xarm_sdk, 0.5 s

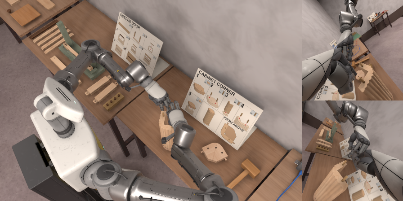R 472 -75 340, 8 22 -97, 36 90 23, 18, tips 29 100 104, 21 125 129, 2 144 126, -18 146 115. L 474 17 348, 7 -25 -97, -25 93 -26, 0, tips 22 -47 87, 19 -51 134, 7 -46 79, -10 -43 71. Camera 145 -606 1572, 21 48 -85, 83 -55 -10
right.set_servo_cartesian([472.2, -74.8, 340.3, 166.7, -0.2, 158.1])
right.set_gripper_position(149)
right.move_thumb(29.5, 100.2, 103.8)
right.move_index(21.3, 125.1, 128.5)
right.move_middle(2.0, 144.0, 126.4)
right.move_ring(-18.4, 146.1, 114.8)
left.set_servo_cartesian([473.8, 17.3, 348.2, -164.9, 0.1, -164.7])
left.set_gripper_position(0)
left.move_thumb(22.5, -47.5, 86.8)
left.move_index(18.8, -51.1, 134.3)
left.move_middle(7.3, -45.7, 78.7)
left.move_ring(-10.5, -43.0, 71.4)

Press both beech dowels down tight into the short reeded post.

right.set_servo_cartesian([471.9, -71.8, 343.6, 166.1, 0.0, 158.7])
right.set_gripper_position(0)
right.move_thumb(22.8, 49.4, 88.0)
right.move_index(18.5, 56.7, 136.0)
right.move_middle(6.8, 46.7, 80.2)
right.move_ring(-10.9, 43.6, 72.2)
left.set_servo_cartesian([473.1, 14.7, 344.5, -166.2, -0.1, -165.3])
left.move_thumb(22.4, -47.6, 87.6)
left.move_index(18.5, -52.0, 134.9)
left.move_middle(6.7, -47.9, 81.2)
left.move_ring(-10.5, -43.3, 71.7)
